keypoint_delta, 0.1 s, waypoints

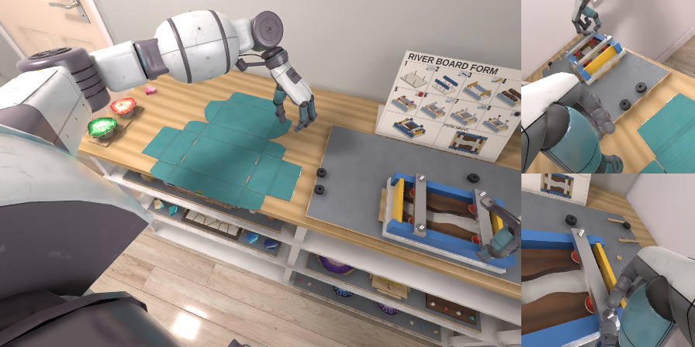R 542 593 208, -4 100 -2, 89 4 46, 9, tips 24 36 134, 27 76 135, 9 55 80. L 91 531 578, 0 100 0, -84 0 55, 34, tips 21 -31 154, 30 -85 155, 5 -85 155. Base. Camera 676, 0 81 59, 100 0 0

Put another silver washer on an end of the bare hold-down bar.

R499480500492499495512499505t500494499i498510501m500499510 L500500501496500502504500497t499501500i501499500m500500500 B500500500
